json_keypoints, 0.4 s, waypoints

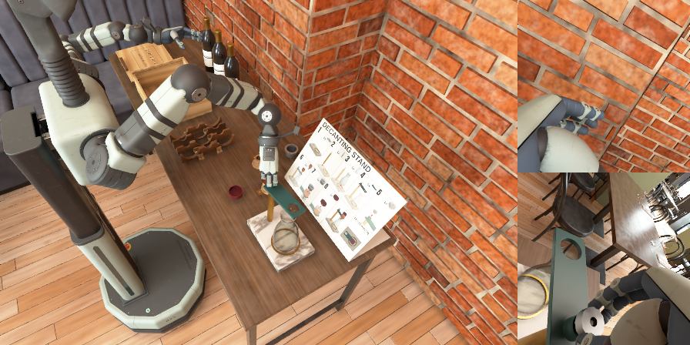R 482 -333 270, 1 -1 -100, -53 -85 0, 19, tips 13 21 104, 21 54 105, 5 52 104, -8 36 47. L 485 271 421, 44 -88 -18, -90 -44 -2, 81, tips 13 10 103, 18 -89 104, 3 -89 105, -11 -90 102. Base. Camera 127 -876 1112, 31 54 -78, 87 -48 1
{"right": {"points": [480.8, -331.8, 390.2, 492.7, -316.3, 270.2, 472.1, -349.6, 270.2], "thumb": [12.5, 21.3, 104.1], "index": [20.6, 53.9, 105.4], "middle": [4.8, 52.1, 104.4], "ring": [-8.2, 35.8, 47.2]}, "left": {"points": [432.6, 376.8, 442.5, 440.4, 248.8, 420.1, 530.5, 293.6, 421.8], "thumb": [12.6, 10.3, 103.3], "index": [17.8, -89.0, 104.3], "middle": [3.4, -89.5, 105.3], "ring": [-10.6, -90.1, 102.1]}, "base": [0.0, 0.0, 0.000]}

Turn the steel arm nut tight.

{"right": {"points": [480.7, -330.6, 390.6, 492.1, -324.5, 270.7, 473.3, -339.7, 270.6], "thumb": [16.8, 34.3, 100.5], "index": [18.7, 44.0, 102.3], "middle": [4.7, 47.9, 103.0]}, "left": {"points": [432.2, 376.7, 442.5, 439.9, 248.7, 420.3, 530.0, 293.4, 421.9]}, "base": [0.0, -0.1, 0.000]}
